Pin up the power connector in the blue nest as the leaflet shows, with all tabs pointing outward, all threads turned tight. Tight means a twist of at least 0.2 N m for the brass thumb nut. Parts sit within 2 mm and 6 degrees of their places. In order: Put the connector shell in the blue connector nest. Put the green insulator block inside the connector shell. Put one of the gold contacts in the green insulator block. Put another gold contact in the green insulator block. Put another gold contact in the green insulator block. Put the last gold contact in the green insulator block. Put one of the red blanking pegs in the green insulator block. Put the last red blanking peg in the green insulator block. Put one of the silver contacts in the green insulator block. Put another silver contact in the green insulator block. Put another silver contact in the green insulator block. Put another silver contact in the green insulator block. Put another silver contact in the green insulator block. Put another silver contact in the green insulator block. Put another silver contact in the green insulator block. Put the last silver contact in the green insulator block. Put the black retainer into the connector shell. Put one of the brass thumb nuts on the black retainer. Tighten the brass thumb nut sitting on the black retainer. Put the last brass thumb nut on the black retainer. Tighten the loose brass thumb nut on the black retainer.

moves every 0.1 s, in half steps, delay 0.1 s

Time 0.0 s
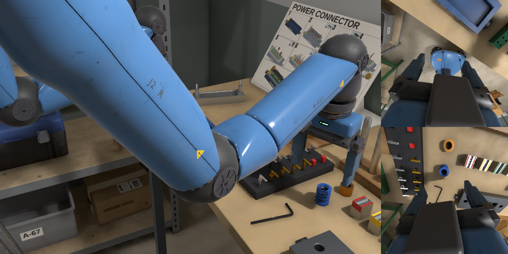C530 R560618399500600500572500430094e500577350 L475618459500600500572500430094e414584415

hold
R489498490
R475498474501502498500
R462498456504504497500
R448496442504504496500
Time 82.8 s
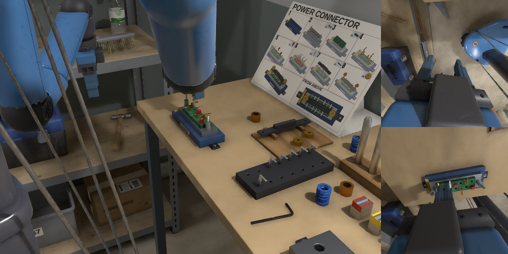C530 R503620491501600500541499409004e497567412 L428617499502599511520510402054e415590420

R501524498
R501526498
R500526500
R500516500
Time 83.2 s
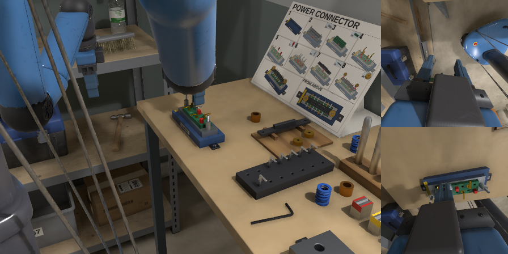C530 R503625491501600500541499409004e497567411 L428617499502599511520510402054e415590420

hold
hold
R500500500500500500510
R500500500500500500504
R500490500
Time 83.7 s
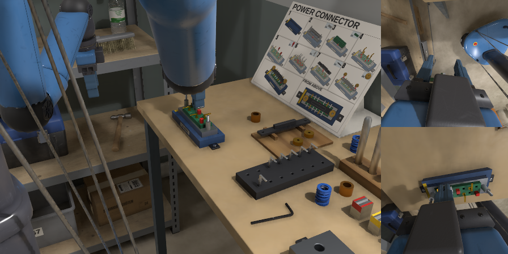C530 R503627491501600500541499409004e497567411 L428617499502599511520510402054e415590420

R500472500
R508458488500508500500
R518454469501522503500
R533464445501536503508
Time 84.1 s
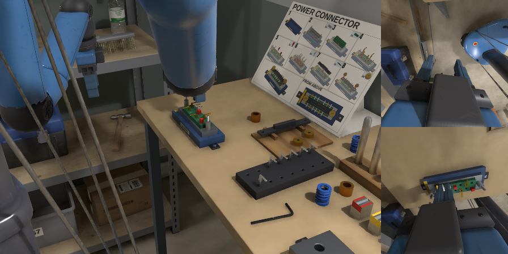C530 R504621489501600500537500407006e497568410 L428617499502599510520510402054e415590420

R545482420499550502500
R553496408498558499500
R555500405498562499500
R555500405500562500500
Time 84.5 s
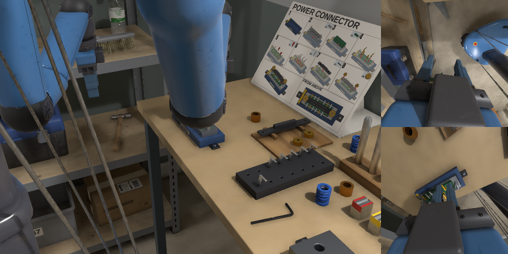C530 R514617472500600500499500400014e500577398 L428617499502599510520510402054e415590420

R555502405502562501500
R555502405503562499500
R553500404505562498500
R553500404507562499500
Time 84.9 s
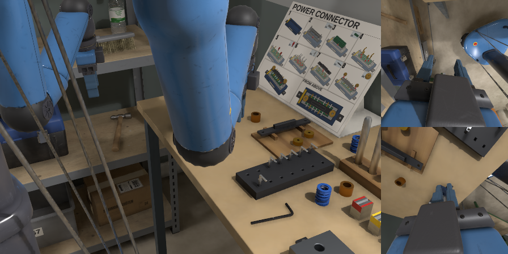C530 R527617451501600503454503411014e502585380 L428617499502599510520510402054e415590420

R553502404505562498500
R553504408503560499500
R551508414501556503500
R540522435497544505500
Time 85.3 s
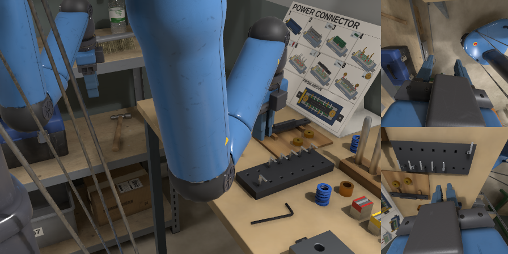C530 R539618431503600507419506441014e500589364 L428617499502599511520510402054e415590420

R524540465495524509500
R510540489495510509500
R503520499
hold
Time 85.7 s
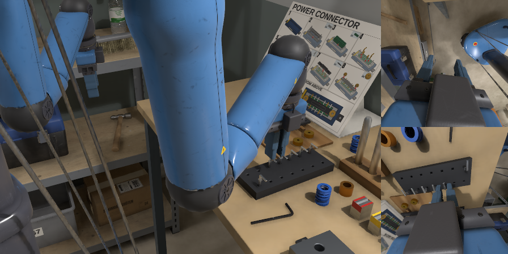C530 R543625424498600504410500456014e500590360 L428617499502599511520510402054e415590420

hold
hold
R501510498
R503520499502500501500
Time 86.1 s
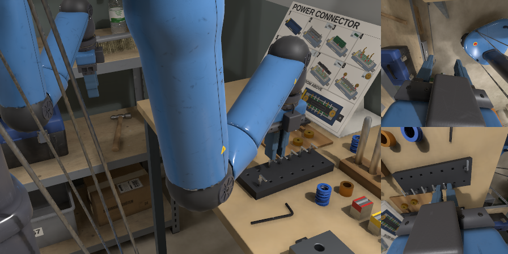C530 R543625424498600504410500456014e500590360 L428617499502599511520510402054e415590420

R502524501
R500520500502500501492
R500510500
R500502500
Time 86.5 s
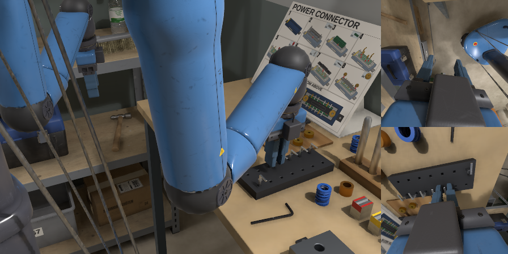C530 R544630424497600505410500456013e499590359 L428617499502599511520510402054e415590420

hold
R500496500
R500482500
R501464498501500498500
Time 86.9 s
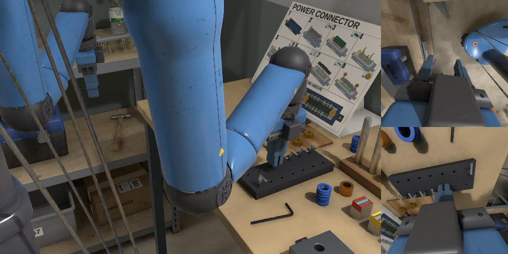C530 R544629424497600505410500456004e499590359 L428617499502599511520510402054e415590420

R500442496504498493500
R494428499507494486500
R478430520511478483500
R463442546511456483500
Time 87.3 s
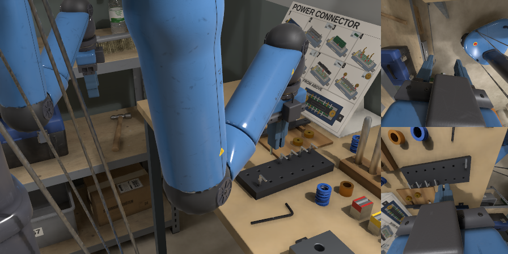C530 R543616425504599510413509452004e499590359 L428617499502599511520510402054e415590420

R455468567505438487500
R449490582497428492500
R447500587494424495500
R444500588493424496500
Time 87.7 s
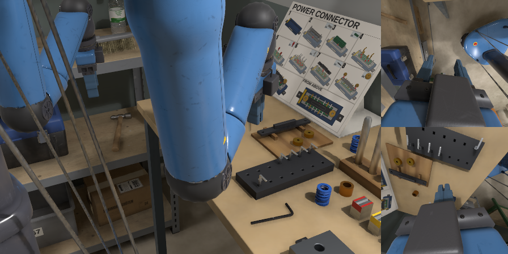C530 R532610440507599515446516417004e499589364 L428617499502599511520510403054e415590420

R445500586491424495500
R445498586491424495500
R445498586489424499500
R447500583487428500500
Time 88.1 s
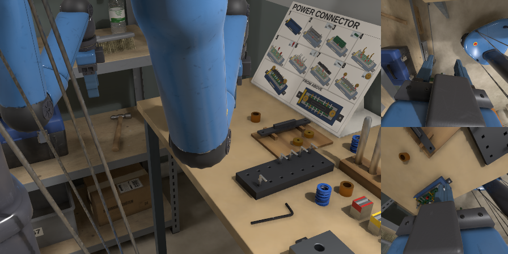C530 R520610459503599510502510401004e501585380 L428617499502599511520510402054e415590420

R458510569487442500500
R473524549487460503500
R486534524492478503500
R495536506
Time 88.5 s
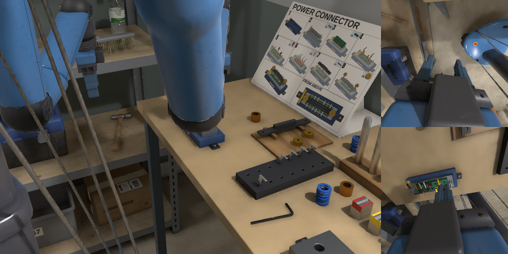C530 R511614472500600500540500408004e500578396 L428617499502599510520510402054e415590420

R501524498
R501508498
hold
hold
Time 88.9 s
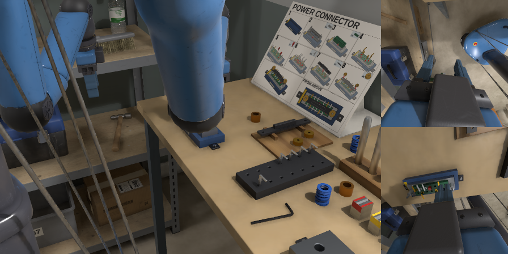C530 R511618472500600500541500409004e500578396 L428617499502599511520510402054e415590420

R501506503499500502500
R501512503
R502514501
R500514500
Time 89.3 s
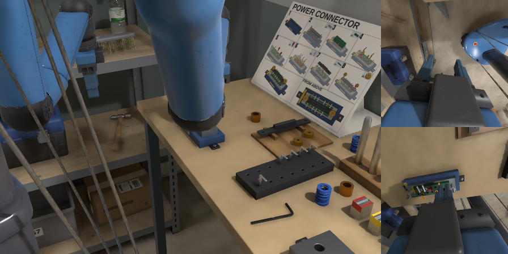C530 R511620473499600500541500409004e500578396 L428617499502599510520510402054e415590420

R500520500
R500526500
R500528500
R500526500
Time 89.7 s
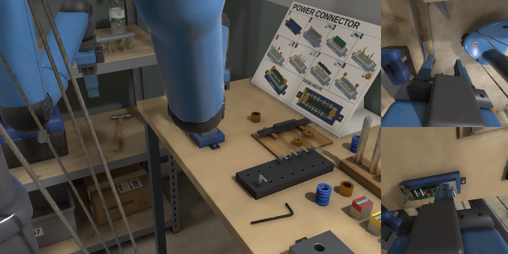C530 R511625473499600499541500409004e500578395 L428617499502599511520510402054e415590420

R500516500
hold
hold
hold
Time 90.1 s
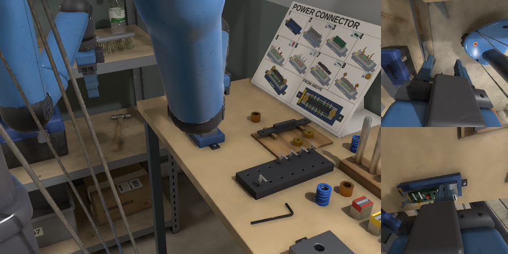C530 R511627473499600500541500409004e500578395 L428617499502599511520510402054e415590420

R500502500499500502504
hold
R500498500
R500484500
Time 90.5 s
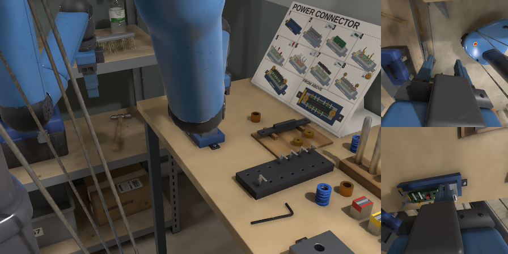C530 R511627473498600499541500409004e500578395 L428617499502599511520510402054e415590420

R502466496501502498500
R513454484501514498500
R525456468501528498508
R543472446501548498500
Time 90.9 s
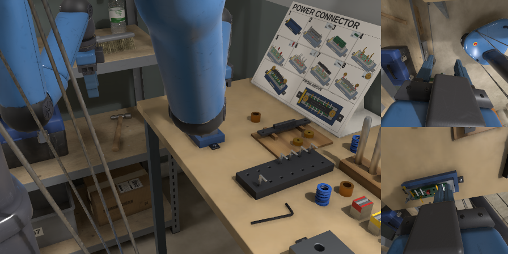C530 R513620471499600500534500406012e500579395 L428617499502599510520510402054e415590420

R559490429500564500500
R565498421500572500500
R566500419503574499500
R563500420505572498500
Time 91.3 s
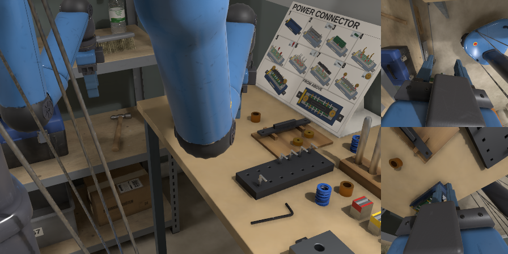C530 R526617456500600502486501401014e503583384 L428617499502599511520510402054e415590420

R563500420505572498500
R562500422504572500500
R562502422503572499500
R560506425502568501500
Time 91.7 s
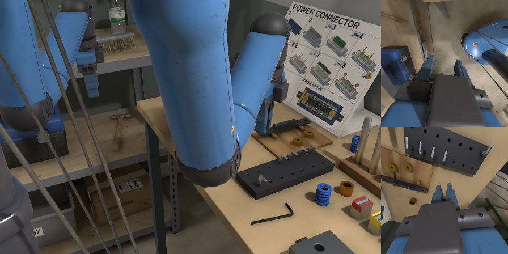C530 R540617438502600506435505424014e503587371 L428617499502599511520510402054e415590420

R556514434500562504500
R537528458498542508500
R518540482497520510500
R507528495
